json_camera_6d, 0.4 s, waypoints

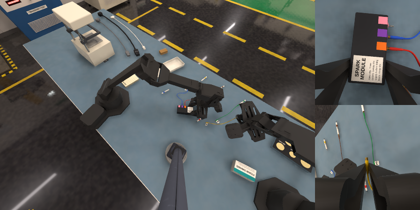R 362 56 552, 5 -5 100, 35 94 3, 4. L 185 33 703, -40 39 83, 11 -88 47, 43. Camera 649, 0 -47 -88
{"right": {"position": [0.362, 0.056, 0.552], "rotation": [0.937, -0.344, -0.062, 0.346, 0.938, 0.025], "gripper": 0.004}, "left": {"position": [0.185, 0.033, 0.703], "rotation": [-0.910, -0.276, -0.310, 0.105, -0.877, 0.469], "gripper": 0.043}}

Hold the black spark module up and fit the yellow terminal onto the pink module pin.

{"right": {"position": [0.361, 0.056, 0.552], "rotation": [0.937, -0.345, -0.062, 0.347, 0.938, 0.026], "gripper": 0.000}, "left": {"position": [0.189, 0.024, 0.684], "rotation": [-0.923, -0.179, -0.340, 0.008, -0.894, 0.448], "gripper": 0.039}}
